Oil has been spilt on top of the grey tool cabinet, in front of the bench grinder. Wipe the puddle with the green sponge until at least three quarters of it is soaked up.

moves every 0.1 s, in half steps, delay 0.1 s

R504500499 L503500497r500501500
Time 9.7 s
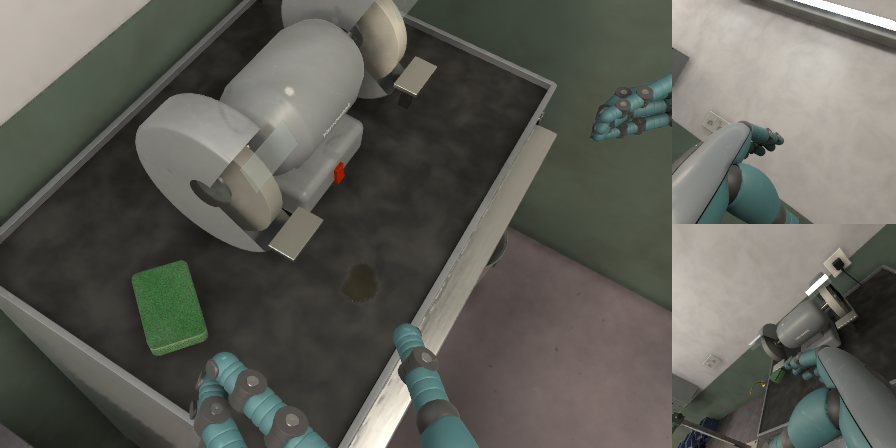C559 R589617347433513427427510568096t515488623i521606624m504606625r487607622l472604602e668667346 L507584281456516588584542534096t515512623i521394624m504394625r487393622l472396602e524635207

L496508507499500499500t500496501i500505501m500505500r500505500l500503502
L483524520494498497500r500505500
L469542531490498493500t500496501i500505501m500505500r500505500l500503502
L459558541487498490500t500494500i500505500m500505500r500505500l500504502
L455568545484498490500t500497501i500501500m500501500
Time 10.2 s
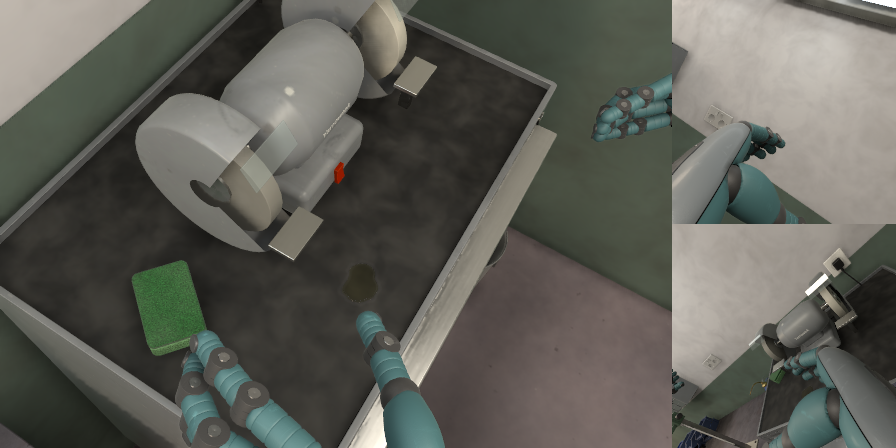C559 R589617347433513427427511568096t515488623i521606624m504606625r487607622l472604602e668667346 L502591286456522587586540533093t515507624i521400626m504399625r488399622l472399604e524636208

R501498499 L452572545484496490500t500489502i500505501m500502500e500494497
L453572544486496489500t500498500i500501500m500502500r500501500l500499500e494502511
L456574541486496489500t500493500i500504500m500503500l500501500e490524530
L458576542484498490500t500486501i500507501m500505501e490538541
L459578544484498490500t500504499i500498500m500501500e492540545
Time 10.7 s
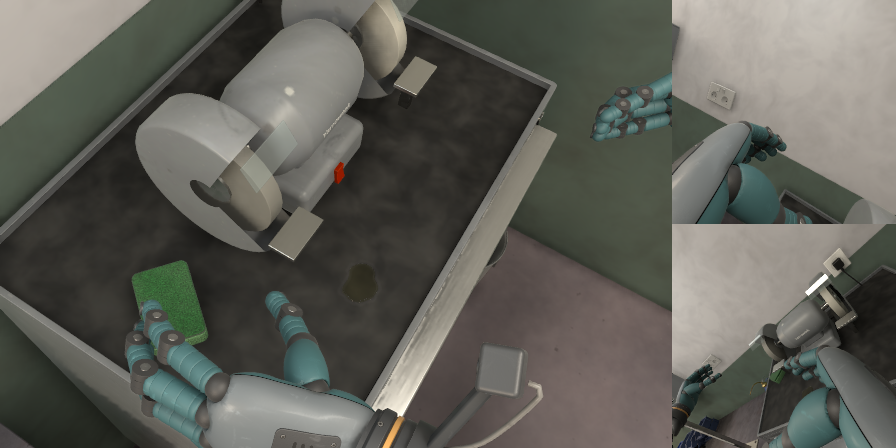C559 R588617347433513427427511568096t515488623i521606624m504606625r487607622l472604602e668666346 L488612299457539581588535530078t515498625i521406626m504403625r488403622l472404606e523638211

L458580542484496490500m500499500e493540547
L459578541484496490500
L462578541484496490500t500504499i500499499
L463580540486496489500
L466580540486496489500
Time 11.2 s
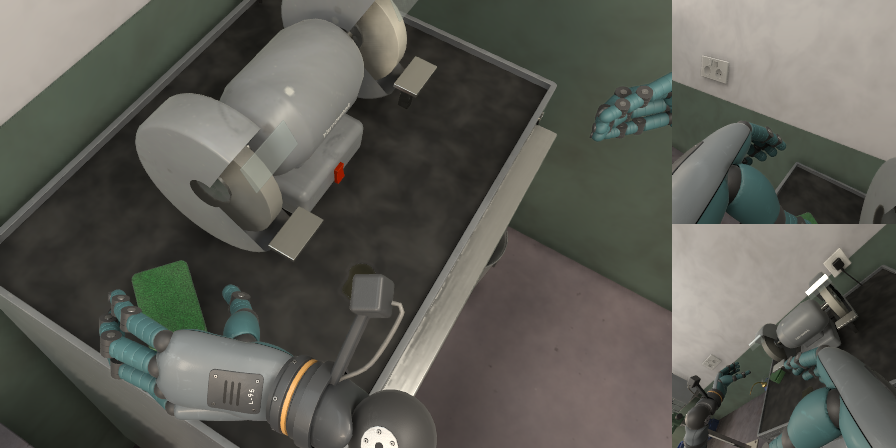C559 R588617347433513427427511568096t515488623i521606624m504606625r487607622l472604602e668666346 L476635311459555573591531528084t515503624i521404626m504403626r488403622l473406607e521648222

L469578537484498490500
L477566531489498492500
L486552523493498496500e503514525
L494532511
L500510503
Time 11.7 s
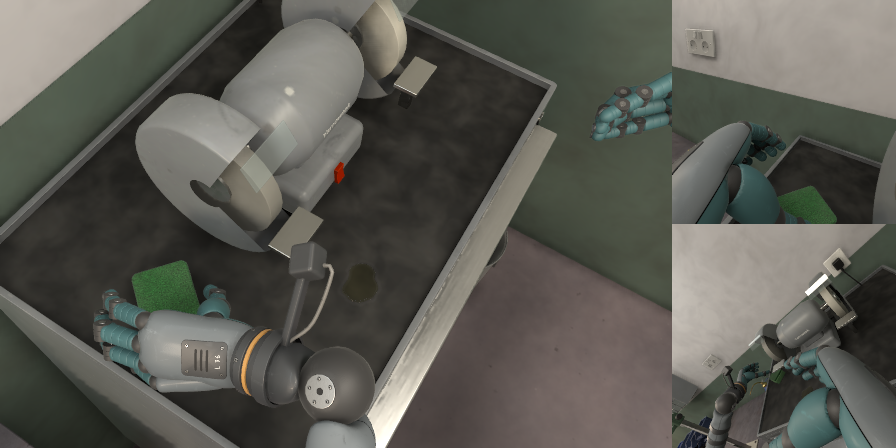C559 R588617347433513427427511568096t515488623i521606624m504606625r487607622l472604602e668667346 L469654320462566565593527526084t515503624i521404625m504403626r488403622l473406607e522655232

hold
hold
hold
hold
hold
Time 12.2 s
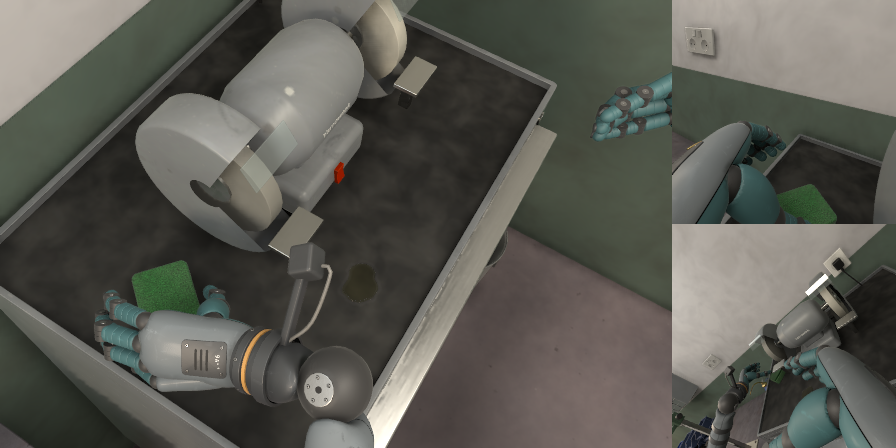C559 R589617347433513427427511568096t515488623i521606624m504606625r487607622l472604602e668667346 L469655320462565566593527527085t515503624i521404625m504403626r488403622l473406607e522655233

L504496496
hold
hold
hold
L499512510
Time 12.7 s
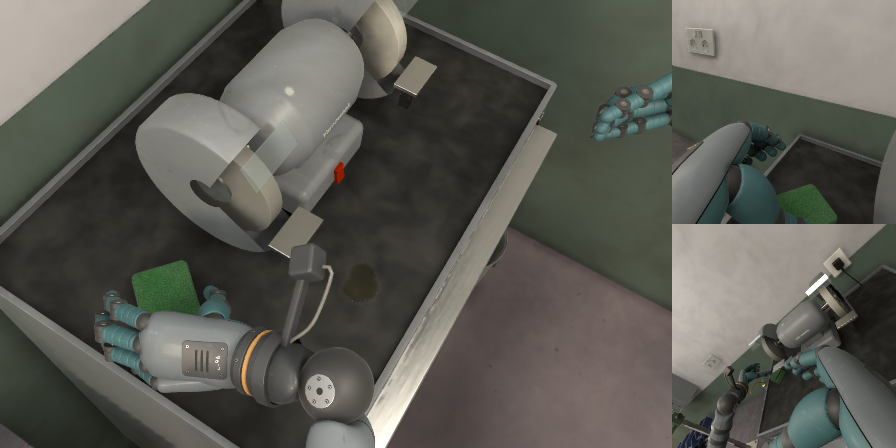C559 R589617347433513427427511568096t515488623i521606624m504606625r487607622l472604602e668667346 L469654320462565566593527527085t515503624i521404625m504403626r488403622l473406607e522655233

L496526521
L494536528
L493542527
L494544520
L499544513
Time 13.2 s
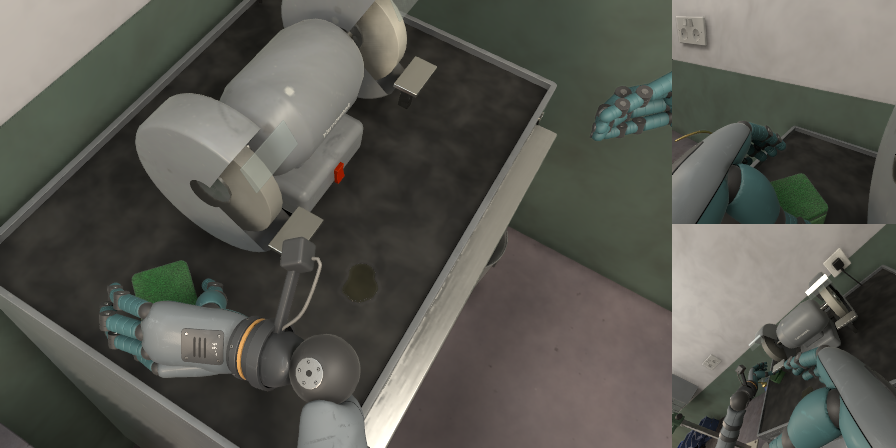C559 R588617347433513427427511568096t515488623i521606624m504606625r487607622l472604602e668667346 L467663326462565566593527526085t515503624i521404625m504403626r488403622l473406607e524659237

L501538504
L503526500
L503512500
L501502499
hold
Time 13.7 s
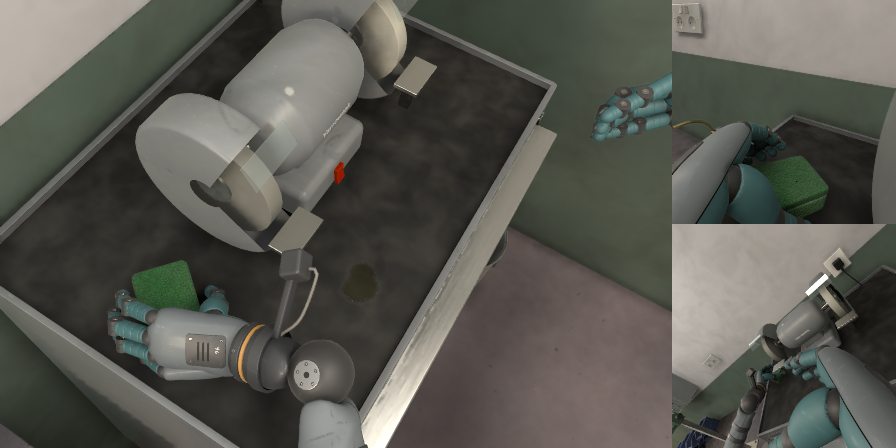C559 R589617347433513427427511568096t515488623i521606624m504606625r487607622l472604602e668667346 L467671327462565566593527526085t515503624i521404625m504403626r488403622l473406607e526662239

hold
L503498497
Lt500496500i500504500m500502500r500503500l500504502
L501500499t500491500i500509500m500508500r500509500l500509502
Lt500487500i500513500m500512500r500512500l500512501
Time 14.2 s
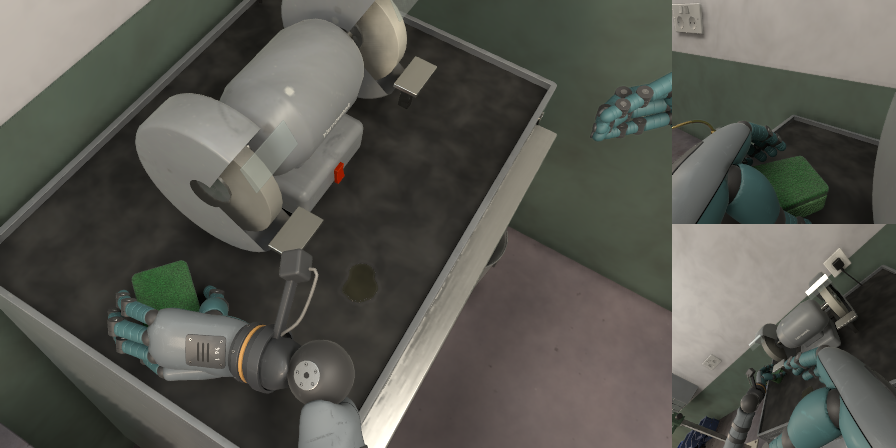C559 R589617347433513427427511568096t515488623i521606624m504606625r487607622l472604602e668667346 L467671327462565566593527527080t515501624i521406625m504405625r488405622l473409608e526662239

L501500499t500488500i500513500m500512500r500512500l500512500
Lt500488500i500513500m500512500r500512500l500504500
Lt500489500i500505500m500512500r500511500l500504500
Li500505500m500506500r500505500l500503500
Lt499497500i500503500m500506499r500505500
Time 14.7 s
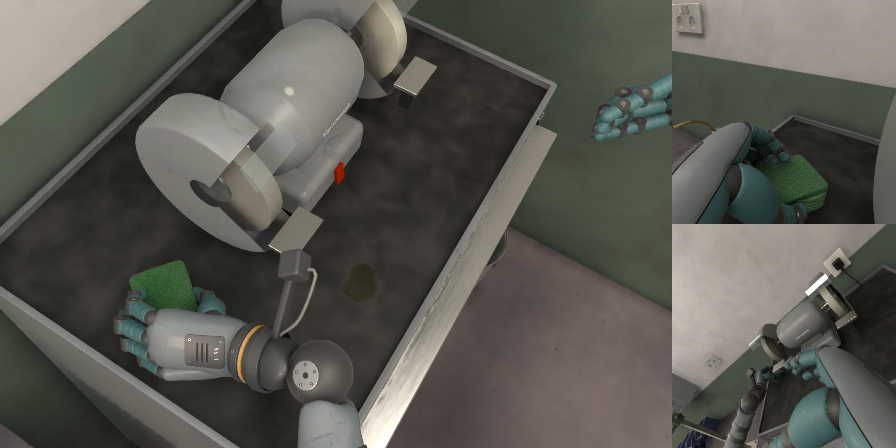C559 R589617347433513427427511568096t515488623i521606624m504606625r487607622l472604602e668667346 L466671327462565566593527527049t516486625i521423625m504421626r488422622l473422609e526662239

Li500502500m500503499r500507500l500504500
Lt499494499i500503500m500504499l500504500
L504496499l500504500
L508482494500500497500r500504499
L516466490t499493499i500502499m500504499r500504499l500503500e492484497
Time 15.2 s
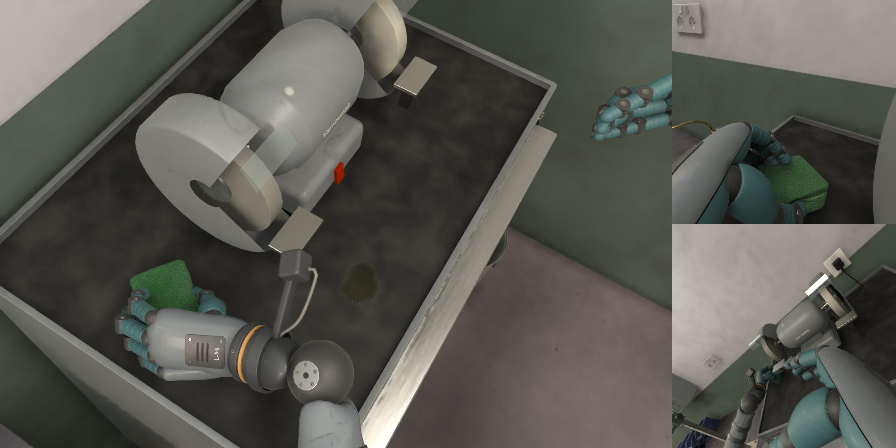C559 R588617347433513427427511568096t515488623i521606624m504606625r487607622l472604602e668667346 L467671327462566566593527526045t516485624i521428625m504423625r487427622l472427609e526662239

L535458482500506500500i500502500r500504500e490482479
L558460470500512500500r500504500e493484459
L574468463500516500500m500504500e496484442
L583480462500522500500t499494500l500502500
L589492465500524500500t499493500i500501500m500504500r500504499
